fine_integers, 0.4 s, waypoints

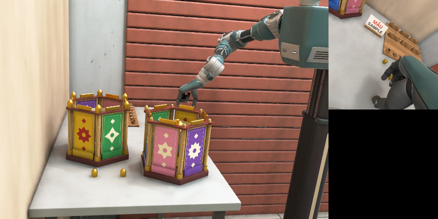R 438 -213 109, 2 0 -100, 97 -24 2, 23, tips 15 20 124, 15 73 125, 6 44 74, -10 40 66, -21 39 60. Base. Camera 793 1193 514, -17 -94 -28, -98 16 7
43839,-21344,10948,24579,19339,198,2292,1509,2033,12414,1495,7298,12509,631,4351,7445,-985,4024,6638,-2117,3916,5999,0,0,0

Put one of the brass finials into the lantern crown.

43551,-26049,3960,25156,18733,-49,2293,1521,2008,12416,1475,7304,12504,626,4352,7456,-988,4023,6643,-2157,3917,6013,-7,4,1
